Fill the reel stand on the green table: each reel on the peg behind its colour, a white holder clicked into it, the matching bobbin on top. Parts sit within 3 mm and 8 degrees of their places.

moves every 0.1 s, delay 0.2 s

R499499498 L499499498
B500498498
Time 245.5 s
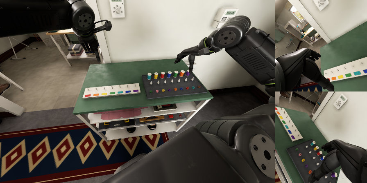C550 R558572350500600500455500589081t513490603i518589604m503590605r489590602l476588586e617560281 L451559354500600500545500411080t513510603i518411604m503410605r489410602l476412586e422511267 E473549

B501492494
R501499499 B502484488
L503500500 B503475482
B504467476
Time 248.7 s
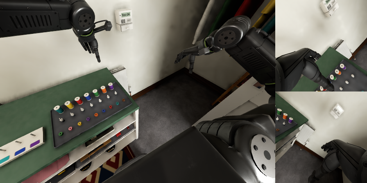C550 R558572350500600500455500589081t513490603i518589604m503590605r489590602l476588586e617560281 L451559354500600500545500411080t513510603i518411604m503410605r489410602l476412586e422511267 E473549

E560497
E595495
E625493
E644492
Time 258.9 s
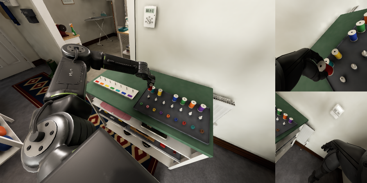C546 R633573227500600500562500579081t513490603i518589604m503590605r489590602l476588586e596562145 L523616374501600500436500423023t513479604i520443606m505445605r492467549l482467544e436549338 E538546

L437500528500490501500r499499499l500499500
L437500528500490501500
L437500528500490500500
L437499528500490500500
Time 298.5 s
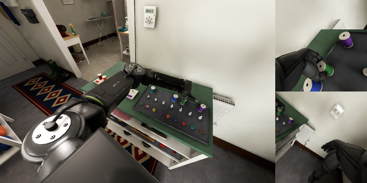C546 R632574227500600500562500579081t513490603i518589604m503590605r489590602l476588586e595562144 L583632353500600500429500430024t513480604i520442605m505443605r492466553l483467548e493566335 E538546

L471462510500493500500t500487497i499507498m500508497r500500498e474477512
L454474516500493500500t501485496r500500498l500500498e459482515
L441488521500492500500t501483495i499508498m500509496r500499498e449488515
L437495523500493500500m500509497l500499499e446494513
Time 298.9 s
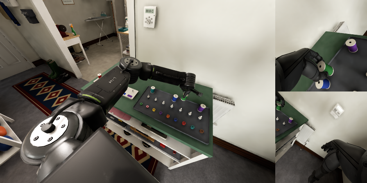C546 R632574227500600500562500579081t513490603i518589604m503590605r489590602l476588586e595562144 L579620354501600500433501426024t513480604i519443605m505444605r492467550l482467545e488559337 E538546

Re501501501 L436499524500492501500l500499499e446496508
L436500523499493501500r499499499e445496505
Re502502502 L436501522499492501500e446498502
L436500523499492500500e447500499
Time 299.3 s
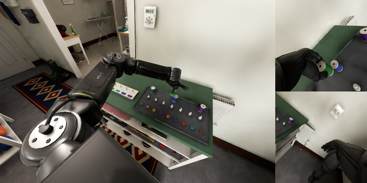C546 R632574227500600500562500579081t513490603i518589604m503590605r489590602l476588586e595562144 L560617362501600501439501420023t513479604i519443605m505444605r492466548l482466544e470556342 E538546

L436500523500492500500e448500496
L435501523500493501500e447499492
L436500523500493501500
L437500523499492501500
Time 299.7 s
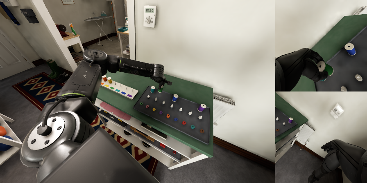C546 R633573227500600500562500579081t513490603i518589604m503590605r489590602l476588586e595561144 L538616370501600500447501415023t513479604i519443605m505444605r491465548l482466543e451555342 E538546

L437500522499492500500
L437500522500492500500
L437500522500493500500
L437500522500493501500t500484495r500499499l500499499
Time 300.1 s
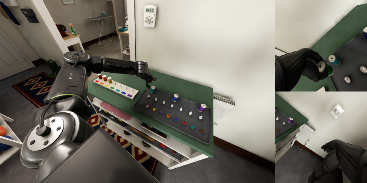C546 R633573227500600500562500579081t513490603i518589604m503590605r489590602l476588586e596561145 L517616378501600500455500411023t513479604i519443605m505444605r491465548l482466543e434555338 E538546

L437500522500493501500
L437499523500492501500
L437499523500492500500
L438499522500492500500
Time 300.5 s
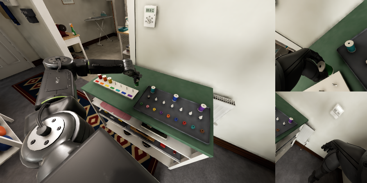C546 R633573227500600500562500579081t513490603i518589604m503590605r489590602l476588586e596561145 L495616386500600500463500407023t513479604i519443605m505444605r491464547l482465543e420557331 E538546

L438500522500492500500
L438500522500492500500
L441503521500493500500
L446506519501494501500
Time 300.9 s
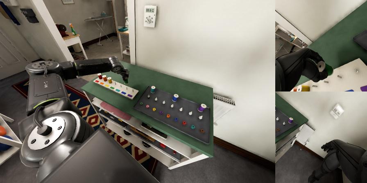C546 R633573227500600500562500579081t513490603i518589604m503590605r489590602l476588586e596561145 L474616394501600500471500404023t513479604i519443605m505444605r491464547l482465542e410558324 E538546

L459510514501495501500
L472512509501496501500
L485509504
hold
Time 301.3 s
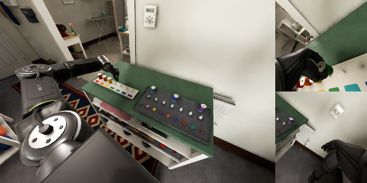C546 R633573227500600500562500579081t513490603i518589604m503590605r489590602l476588586e596561145 L455618402500600500479500402023t513479604i519443605m505444605r491464547l482465542e406558320 E538546

L498500499500499500500t501484496m500510496
hold
L500499499
hold
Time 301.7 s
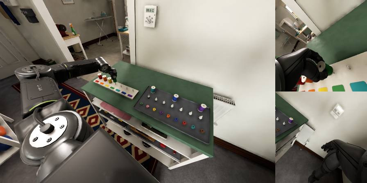C546 R633573227500600500562500579081t513490603i518589604m503590605r489590602l476588586e596561145 L452621403500600500481500402023t513479604i519443605m505444605r491464547l482465542e405559319 E538546

L500502499
L499505499
L499507499
L499508499
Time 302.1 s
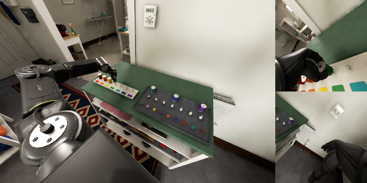C546 R633573227500600500562500579081t513490603i518589604m503590605r489590602l476588586e596561145 L452621403500600500481500402023t512480604i519443605m505444605r491464547l482465542e406559320 E538546

L500510499
L500512499
L500514499
L500514499
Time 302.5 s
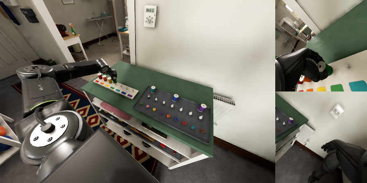C546 R633573227500600500562500579081t513490603i518589604m503590605r489590602l476588586e596561145 L451623403500600500481500402023t512480604i519443605m505444605r491464547l482465542e406559320 E538546

L500512499
L499508499
L499504499
hold
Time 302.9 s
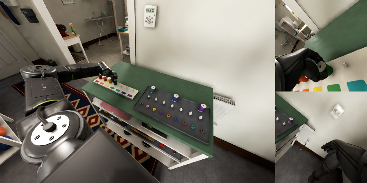C546 R633573227500600500562500579081t513490603i518589604m503590605r489590602l476588586e596561145 L452629403500600500481500402023t512480604i519443605m505444605r491464547l482465542e407560321 E538546

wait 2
Lt500491498i500504499m500505498
Lt500499500i500500501m500500501
Lt500501500i500499500m500499500
Lt500501500i500498500m500498500
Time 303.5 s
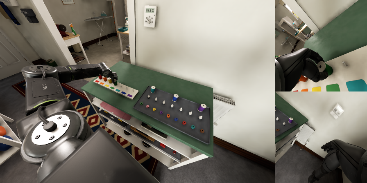C546 R633573227500600500562500579081t513490603i518589604m503590605r489590602l476588586e596561145 L452630403500600500481500402024t512481604i520443605m505444605r491464547l482465542e407560321 E538546

Lt500502500i500498500m500498500
Lt500502500i500497500m500497500
Lt500506500i500493500m500492500r500500502l500501503
Lr500501503l500501502
Li500495500m500494500r500502506l501502505
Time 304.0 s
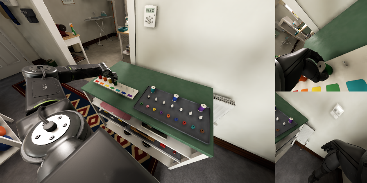C546 R633573227500600500562500579081t513490603i518589604m503590605r489590602l476588586e596561145 L452630403500600500481500402029t512483604i520440605m505441605r491464547l482465542e407560321 E538546

Ll500501502
hold
L500499499r500500502l500500501
Lr500500502
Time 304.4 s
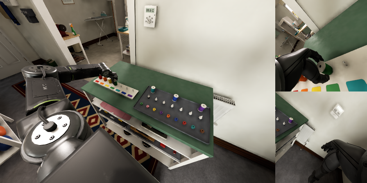C546 R633573227500600500562500579081t513490603i518589604m503590605r489590602l476588586e596561145 L452630403500600500481500402041t512488604i520434605m505434605r491466552l482467547e407560321 E538546

hold
L500493499500501500500r500500502l501500501
L500484499500502500500l500500501
L509476497500503500500l500500501
L526475493500505500500l500500501
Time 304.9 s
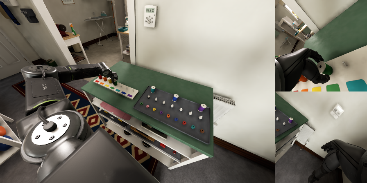C546 R633573227500600500562500579081t513490603i518589604m503590605r489590602l476588586e596561145 L452629403500600500481500402042t512488604i520434605m505434605r491466555l482467548e407560321 E538546

L544480488500506500500
L558488486500507500500l501500501
L563494484500507500500
L566498484500508500500
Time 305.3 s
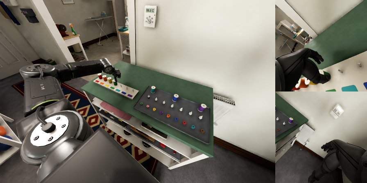C546 R633573227500600500562500579081t513490603i518589604m503590605r489590602l476588586e596561145 L461621400500600500475500403042t512488604i520434605m505434605r491466556l482467549e408559321 E538546

L566499483500508499500
L566499483500508499500e532499523
L565499483500508500500
L565499483500508500500
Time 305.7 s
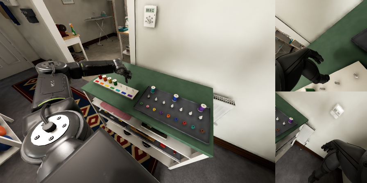C546 R633573227500600500562500579081t513490603i518589604m503590605r489590602l476588586e596561145 L484621395500600500467500406042t512488604i520434605m505434605r491466556l482467550e415559328 E538546

L565499483500508500500
L565500483500507499500
L564500484500507499500e547500518
L561503485500507499500
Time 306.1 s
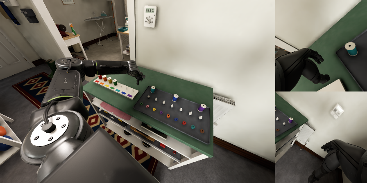C546 R633573227500600500562500579081t513490603i518589604m503590605r489590602l476588586e596561145 L507621389500600500458500409042t512488604i520434605m505434605r491466556l482467550e428560335 E538546

L551506487500506500500
L537510490500505500500
L521510494
L509507497501502499500
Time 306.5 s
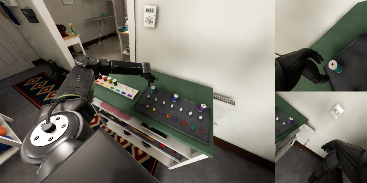C546 R633573227500600500562500579081t513490603i518589604m503590605r489590602l476588586e595561144 L527622384500600499451499413042t512488604i520434605m505434605r491466556l482467550e443560341 E538546

hold
hold
L499499500
hold
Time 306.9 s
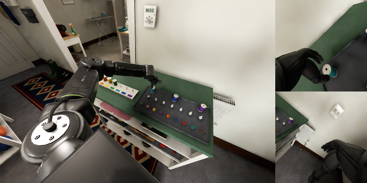C546 R633573227500600500562500579081t513490603i518589604m503590605r489590602l476588586e595561144 L531625383500600500449500414042t512488604i520434605m505434605r491466556l482467550e448562341 E538546

L500503500
L499512499
L499518499
L499520499
L499516499
hold
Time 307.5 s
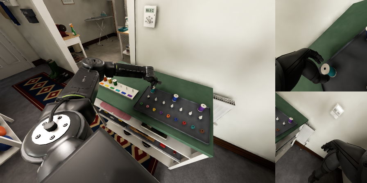C546 R633573227500600500562500579081t513490603i518589604m503590605r489590602l476588586e595561145 L531628383500600500449500414042t512488604i520434605m505434605r491466556l482467550e449563342 E538546

hold
hold
hold
hold
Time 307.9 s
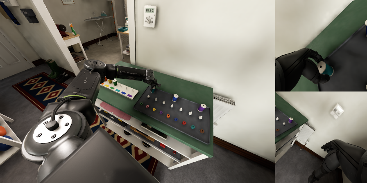C546 R633573227500600500562500579081t513490603i518589604m503590605r489590602l476588586e595561144 L531632383500600500449500414042t512488604i520434605m505434605r491466556l482467550e449565341 E538546

Lt500497500i500503500m501502500
Lt500495500i500505500m501504500
Lt500495500m500504500
Lt500495500i500505500m500504500
Lt500496500i500504500m500504500
Lt500496500i500504500m500504500
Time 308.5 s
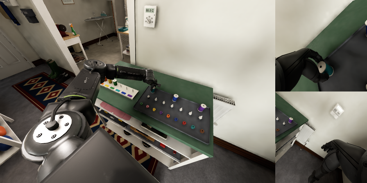C546 R633573227500600500562500579081t513490603i518589604m503590605r489590602l476588586e595561144 L531632383500600500449500414034t512485604i520438605m506437605r491466556l482467550e449565341 E538546

Lt500496500i500504500m500504500
Lt500501500i500499500m500504500
Li500499500m500504500
Lt500498500i500501500m499500500
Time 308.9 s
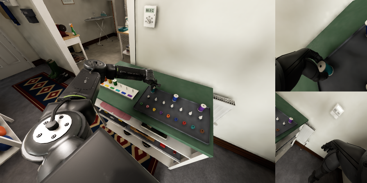C546 R633573227500600500562500579081t513490603i518589604m503590605r489590602l476588586e595561144 L531632383500600500449500414027t512481605i520442605m505442605r491466556l482467550e449565341 E538546

Lt501490498i500505499m500501499r500500499
Lt501487498i500507499m500503499r500500497l500500498
L499498500t501491498i499505499
L499490500500499500500t500491498i499506498m500505498
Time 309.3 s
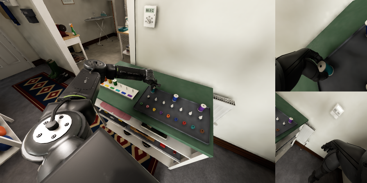C546 R633573227500600500562500579081t513490603i518589604m503590605r489590602l476588586e595561144 L531632383500600500449500414025t513480604i520442605m505443605r491466555l482467550e449565341 E538546

L498479500500498500500t501489497i499508498m500506497r500500498l501500498
L489469501500496500500m500506498r500500498e488485499
L476465503500495500500t501487497r500500498l501500498e478481497
L458472506500494500500r500500498l500500498
